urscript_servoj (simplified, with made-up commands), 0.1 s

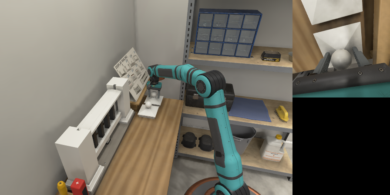R joints 1 23 86 0 70 44, 875 -11 798, 0 0 -100, 70 71 0, 64. Base. Camera -238 686 1637, 73 -41 -54, -50 -87 -1
servoj([0.0131, 0.4084, 1.5045, 0.0002, 1.2191, 0.7654])
rq_move(106)
set_base([0.000, 0.000, 0.0000])

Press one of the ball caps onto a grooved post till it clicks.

servoj([0.0139, 0.4085, 1.5029, 0.0003, 1.2214, 0.7645])
rq_move(199)
set_base([0.000, 0.000, -0.0001])
